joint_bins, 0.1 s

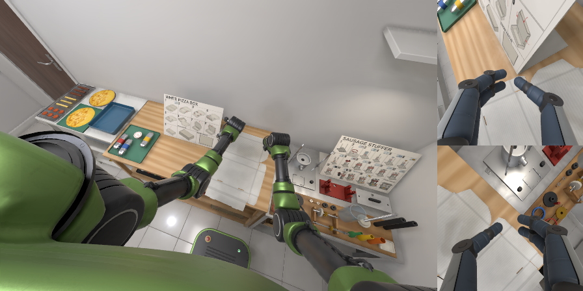R joints -13 20 76 5 -64 138, 644 -129 1003, 9 -34 -93, -67 -71 20, 25, tips 0 -21 145, 12 21 147, -12 21 147. L joints -12 26 64 -14 -62 147, 672 195 1003, 1 57 -82, 78 -52 -35, 13, tips 0 15 145, 12 -14 147, -12 -14 147. Torso joints 825. Base. Camera 102 22 1818, 52 17 -84, 32 -95 0

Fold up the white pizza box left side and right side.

128 128 126 128 129 128 51 128 128 128 128 128 128 128 128 128 128 128 127 128 129 128 26 128 128 128 128 128 128 128 128 128 120 128 128 128
